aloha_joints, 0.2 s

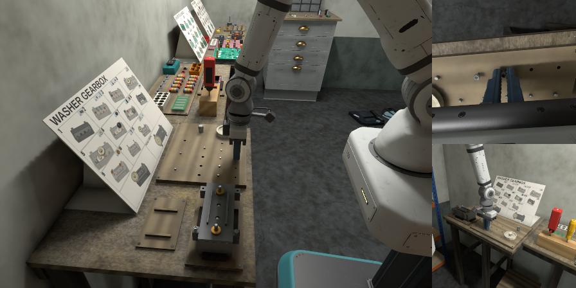R joints 11 38 125 -1 17 -15, 473 -84 20, 0 0 -100, -8 100 0, 8. Torso joints 541. Base. Camera 429 581 517, 13 -81 -57, -99 -17 1
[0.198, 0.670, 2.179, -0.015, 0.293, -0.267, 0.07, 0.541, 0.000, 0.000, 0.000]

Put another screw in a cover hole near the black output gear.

[0.198, 0.647, 2.183, -0.014, 0.311, -0.268, 0.05, 0.541, 0.000, 0.000, 0.000]
